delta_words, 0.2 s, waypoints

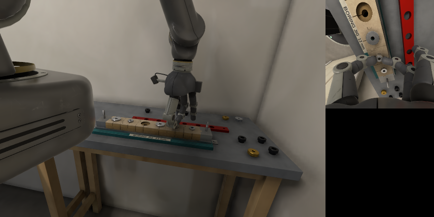R 59 213 457, 0 100 4, 48 -3 88, 11, tips 0 -19 158, 30 95 176, 0 15 161, -30 95 176. Base. Camera 268, 2 33 94, 100 -5 0

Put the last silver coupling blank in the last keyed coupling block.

R down 6 away 1 tipaway 0 close 11t500506497i500500500m500491496r500500500 B500500500
